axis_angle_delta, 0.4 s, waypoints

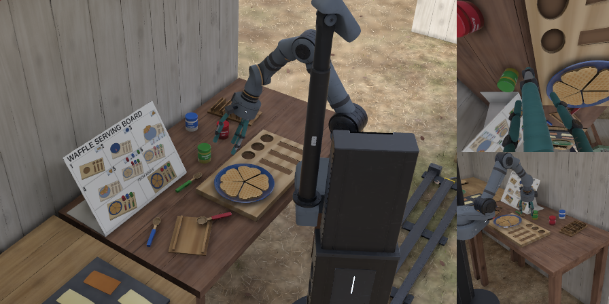R 326 441 103, -15 37 -92, 0 -93 -37, 80. Base. Camera -1511 322 1468, 79 5 -61, 7 -100 0

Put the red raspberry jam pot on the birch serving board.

position: 16.8 -0.3 0.9; rotation: 0.93 -0.29 -0.24 22.6
base: 0.0 0.0 0.0
